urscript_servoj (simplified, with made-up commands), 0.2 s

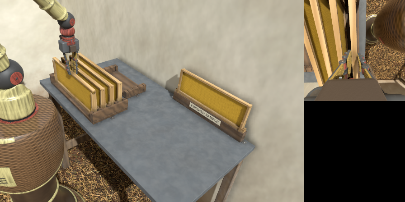R joints 17 -19 40 115 0 44 109, 377 -106 200, 0 0 -100, -80 60 0, 18. Torso joints 260. Base. Camera -753 -717 895, 81 11 -58, 19 -98 8
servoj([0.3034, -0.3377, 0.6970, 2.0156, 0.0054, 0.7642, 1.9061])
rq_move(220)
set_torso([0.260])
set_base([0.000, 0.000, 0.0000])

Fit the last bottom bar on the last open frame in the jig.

servoj([0.3034, -0.3350, 0.7031, 2.0177, 0.0052, 0.7523, 1.9062])
rq_move(239)
set_base([0.000, 0.000, -0.0001])
